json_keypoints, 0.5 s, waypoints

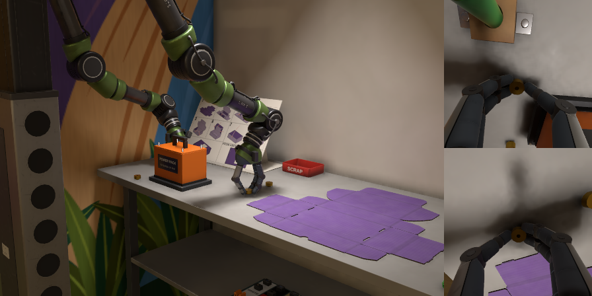R 494 -257 820, 2 0 -100, 97 -25 2, 16, tips 0 -18 145, 12 14 146, -12 16 147. L 508 129 816, 0 -1 -100, 1 -100 1, 17, tips 0 18 144, 12 -16 146, -12 -16 146. Base. Camera -584 -1236 1285, 68 70 -22, 72 -70 1
{"right": {"points": [492.3, -257.3, 939.8, 477.1, -252.8, 819.5, 511.7, -261.8, 820.1], "thumb": [0.0, -17.8, 144.9], "index": [11.5, 14.3, 146.2], "middle": [-11.5, 15.8, 146.6]}, "left": {"points": [507.8, 130.1, 936.3, 507.7, 110.8, 816.4, 507.4, 147.9, 816.1], "thumb": [0.0, 17.9, 144.4], "index": [11.5, -16.4, 146.0], "middle": [-11.5, -16.3, 146.1]}, "base": [0.0, 0.0, 0.000]}

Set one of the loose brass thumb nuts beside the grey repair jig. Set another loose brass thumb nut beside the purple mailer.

{"right": {"points": [493.5, -256.7, 937.6, 470.3, -250.5, 817.5, 517.2, -262.9, 817.7], "thumb": [0.0, -23.3, 145.0], "index": [11.5, 22.4, 146.3], "middle": [-11.5, 22.9, 146.7]}, "left": {"points": [507.3, 129.1, 935.0, 507.4, 106.5, 815.0, 506.6, 152.4, 815.1], "thumb": [0.0, 20.9, 144.4], "index": [11.5, -22.7, 145.7], "middle": [-11.5, -22.5, 145.8]}, "base": [-0.2, 0.0, 0.000]}
